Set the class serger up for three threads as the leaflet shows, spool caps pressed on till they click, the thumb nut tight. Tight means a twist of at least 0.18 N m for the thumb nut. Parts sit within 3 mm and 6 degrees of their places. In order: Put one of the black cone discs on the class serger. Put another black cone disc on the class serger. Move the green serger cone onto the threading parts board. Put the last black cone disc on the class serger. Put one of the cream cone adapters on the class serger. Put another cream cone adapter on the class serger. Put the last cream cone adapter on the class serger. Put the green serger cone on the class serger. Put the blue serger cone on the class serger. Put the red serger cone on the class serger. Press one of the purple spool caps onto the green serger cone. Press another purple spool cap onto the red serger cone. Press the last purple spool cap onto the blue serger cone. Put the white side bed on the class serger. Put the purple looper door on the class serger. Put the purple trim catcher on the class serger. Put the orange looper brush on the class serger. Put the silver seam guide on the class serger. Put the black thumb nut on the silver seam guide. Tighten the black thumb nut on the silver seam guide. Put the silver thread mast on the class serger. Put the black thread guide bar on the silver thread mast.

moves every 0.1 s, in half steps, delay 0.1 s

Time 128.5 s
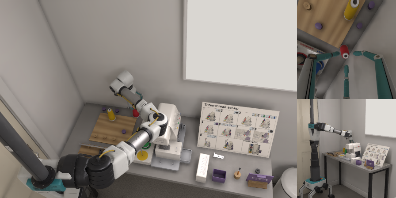C550 R440850531503599513523486596054t500467699i529517699m471517699e481778440

R498512499
R501528498
R501546498
R501550498e494520495
R498550499503500500500e495516496
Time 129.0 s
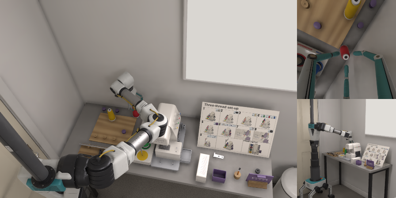C550 R441854531503599513523486596054t500467699i529517699m471517699e480780439

R497542497
R497528497
hold
hold
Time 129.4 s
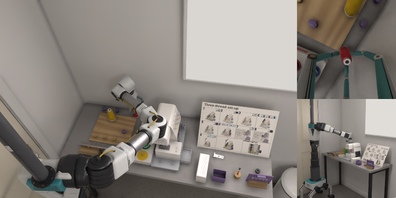C550 R441862531503599514523486596054t500467699i529517699m471517699e480782439

hold
hold
Rt500504500i496498500m503498500
R498496499
Rt500504500i496498500m503498500
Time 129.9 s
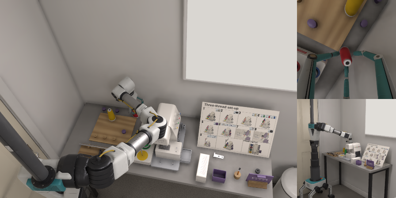C550 R441863531503599514523485596052t500468699i528516699m472516699e480782438

Rt500504500i496498500m503498500
Ri496498500m503498500
Rt500504500i496498500m503498500
Rt500504500i496498500m503498500
